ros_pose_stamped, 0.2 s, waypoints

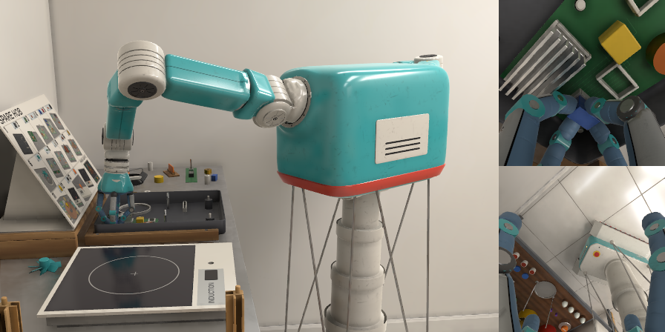R 389 -304 927, -1 1 -100, -93 37 1, 126, tips 0 -73 123, 72 0 123, 0 72 123, -72 0 123. L 283 575 836, -4 12 -99, -47 -88 -9, 10, tips 0 13 122, 15 0 122, 0 -11 122, -18 0 123. Base. Camera -975 1045 1296, 80 -56 -24, -58 -82 0
right_pose: {position: {x: 0.3892, y: -0.3035, z: 0.9274}, orientation: {x: -0.563, y: 0.827, z: 0.005, w: 0.000}}
right_gripper: {position: 0.1261}
right_thumb: {thumb_x: 0.0000, thumb_y: -0.0726, thumb_z: 0.1232}
right_index: {index_x: 0.0724, index_y: 0.0000, index_z: 0.1233}
right_middle: {middle_x: 0.0000, middle_y: 0.0724, middle_z: 0.1233}
right_ring: {ring_x: -0.0724, ring_y: 0.0000, ring_z: 0.1233}
left_pose: {position: {x: 0.2830, y: 0.5751, z: 0.8360}, orientation: {x: -0.969, y: 0.240, z: 0.036, w: 0.054}}
left_gripper: {position: 0.0104}
left_thumb: {thumb_x: 0.0000, thumb_y: 0.0126, thumb_z: 0.1223}
left_index: {index_x: 0.0147, index_y: 0.0000, index_z: 0.1218}
left_middle: {middle_x: 0.0000, middle_y: -0.0112, middle_z: 0.1222}
left_ring: {ring_x: -0.0184, ring_y: 0.0000, ring_z: 0.1229}
base: {forward: 0.0000, left: 0.0000, turn_left: 0.000}

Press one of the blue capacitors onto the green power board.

right_pose: {position: {x: 0.3909, y: -0.3021, z: 0.9278}, orientation: {x: -0.563, y: 0.827, z: 0.005, w: -0.002}}
left_pose: {position: {x: 0.2812, y: 0.5756, z: 0.8239}, orientation: {x: -0.969, y: 0.240, z: 0.034, w: 0.036}}
left_gripper: {position: 0.0000}
left_thumb: {thumb_x: 0.0000, thumb_y: -0.0015, thumb_z: 0.1143}
left_index: {index_x: -0.0051, index_y: 0.0000, index_z: 0.1100}
left_middle: {middle_x: 0.0020, middle_y: 0.0090, middle_z: 0.1091}
left_ring: {ring_x: 0.0034, ring_y: 0.0000, ring_z: 0.1111}
base: {forward: -0.0002, left: 0.0000, turn_left: 0.000}
